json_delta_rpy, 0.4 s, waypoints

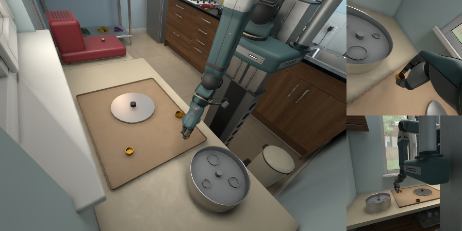R 487 171 109, 0 0 -100, 94 34 0, 9, tips 16 29 124, 15 63 125, 6 45 63. Base. Camera 815 434 626, -46 -53 -71, -83 54 14

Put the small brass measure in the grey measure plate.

{"arm": {"position": {"x": 31.7, "y": 151.2, "z": 27.2}, "rotation": {"roll": 0.1, "pitch": 0.0, "yaw": 13.1}, "grip": 0.00, "thumb": {"thumb_x": 0.9, "thumb_y": 12.5, "thumb_z": -3.0}, "index": {"index_x": 1.6, "index_y": -11.9, "index_z": -3.1}, "middle": {"middle_x": 0.0, "middle_y": -0.4, "middle_z": 0.2}}}
